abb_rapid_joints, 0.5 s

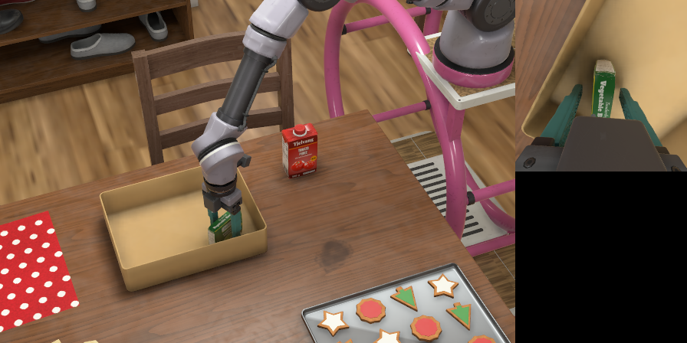R joints 88 64 11 83 -28 40 -17, 325 -738 39, 0 1 -100, -87 -48 0, 55. Camera 1558 -1057 1454, -68 22 -70, 34 94 -3
MoveAbsJ [87.8,64.4,11.0,83.3,-28.2,40.0,-17.3], vmax, fine, tool0;
g_MoveTo 54.7;

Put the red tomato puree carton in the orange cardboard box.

MoveAbsJ [89.2,53.0,11.2,92.0,-26.3,42.7,-17.3], vmax, fine, tool0;
